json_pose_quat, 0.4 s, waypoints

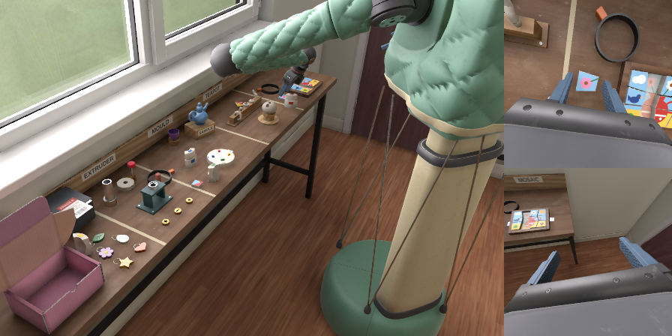R 659 -284 233, 74 34 -59, 56 -79 25, 110. L 676 229 41, 33 24 -91, 58 -81 0, 54. Base. Camera -1008 1116 927, 75 -33 -57, -38 -93 4
{"right": {"position": [0.659, -0.284, 0.233], "rotation": [0.028, -0.830, -0.323, -0.454], "gripper": 0.110}, "left": {"position": [0.676, 0.229, 0.041], "rotation": [0.063, -0.931, -0.300, -0.198], "gripper": 0.054}, "base": [0.000, 0.000, 0.000]}

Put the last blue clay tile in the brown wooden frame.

{"right": {"position": [0.659, -0.283, 0.233]}, "left": {"position": [0.678, 0.228, 0.023], "rotation": [0.063, -0.932, -0.296, -0.199]}}
